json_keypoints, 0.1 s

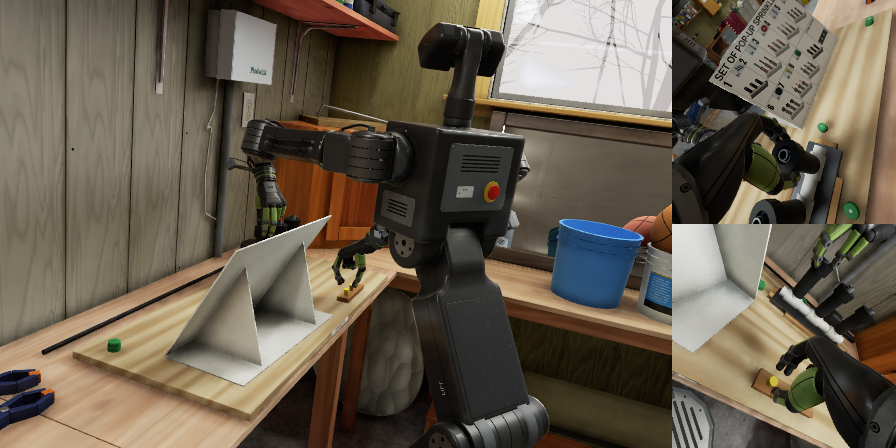R 309 26 72, 0 0 -100, 83 56 0, 25, tips 15 27 125, 24 67 125, 6 67 125, -10 40 66, -21 39 60. L 500 208 180, 1 -1 -100, 99 -13 1, 45, tips 16 -16 124, 24 -76 125, 6 -77 125, -10 -43 56, -22 -41 51. Base. Camera -829 901 584, 79 -56 -24, -55 -83 12
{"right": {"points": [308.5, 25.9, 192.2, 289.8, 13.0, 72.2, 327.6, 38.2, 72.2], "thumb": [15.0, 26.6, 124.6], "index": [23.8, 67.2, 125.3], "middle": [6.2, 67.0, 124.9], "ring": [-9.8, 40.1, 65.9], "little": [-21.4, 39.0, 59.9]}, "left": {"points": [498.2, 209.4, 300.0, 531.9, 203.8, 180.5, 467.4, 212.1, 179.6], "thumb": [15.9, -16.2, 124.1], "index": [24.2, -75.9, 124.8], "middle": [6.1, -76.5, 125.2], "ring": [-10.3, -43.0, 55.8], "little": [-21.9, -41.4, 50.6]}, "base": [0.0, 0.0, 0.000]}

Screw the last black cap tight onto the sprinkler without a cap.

{"right": {"points": [308.8, 25.4, 192.1, 290.0, 12.6, 72.2, 327.6, 37.8, 72.1], "thumb": [15.2, 26.7, 124.6], "index": [23.1, 66.8, 125.6], "middle": [6.2, 67.1, 124.9], "ring": [-9.9, 40.1, 65.7], "little": [-21.2, 38.9, 60.0]}, "left": {"points": [498.1, 208.5, 299.8, 526.1, 204.4, 180.3, 474.9, 211.1, 179.3], "thumb": [15.9, -15.3, 124.1], "index": [24.2, -77.0, 124.8], "middle": [6.1, -77.6, 125.1], "ring": [-10.6, -43.3, 55.5], "little": [-21.2, -40.6, 51.2]}, "base": [0.0, -0.1, 0.000]}
